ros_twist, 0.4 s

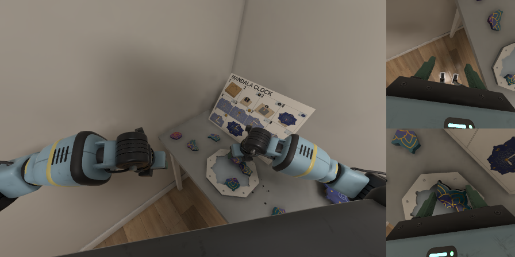R 470 -275 41, 33 -3 -94, -9 -100 0, 71. L 419 90 133, 32 -4 -95, -10 -99 1, 71. Base. Head -9 46. Camera 148 -12 595, 69 -11 -72, -15 -99 0

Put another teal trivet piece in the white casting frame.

right_twist: {linear: {x: -0.001, y: -0.001, z: -0.014}, angular: {x: 0.00, y: 0.00, z: 0.00}}
right_gripper: {position: 0.063}
left_twist: {linear: {x: 0.000, y: 0.000, z: 0.000}, angular: {x: 0.00, y: 0.00, z: 0.00}}
left_gripper: {position: 0.071}
cmd_vel: {linear: {x: 0.000, y: 0.000}, angular: {z: 0.000}}
head: {pan: 0.00, tilt: 0.00}
